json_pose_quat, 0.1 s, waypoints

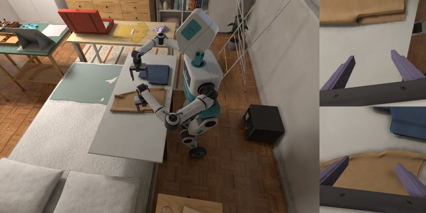R 499 -248 928, 1 3 -100, -98 20 0, 122. L 474 130 945, -1 -3 -100, -100 6 1, 94. Base. Camera 427 926 2039, -4 -60 -80, -99 13 -4
{"right": {"position": [0.499, -0.248, 0.928], "rotation": [0.012, -0.631, 0.776, 0.010], "gripper": 0.122}, "left": {"position": [0.474, 0.130, 0.945], "rotation": [0.014, 0.686, -0.728, 0.007], "gripper": 0.094}, "base": [0.000, 0.000, 0.000]}

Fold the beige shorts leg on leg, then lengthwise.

{"right": {"position": [0.496, -0.234, 0.908], "rotation": [0.028, -0.627, 0.778, 0.026], "gripper": 0.116}, "left": {"position": [0.491, 0.082, 0.919], "rotation": [0.029, 0.667, -0.744, 0.020], "gripper": 0.098}}
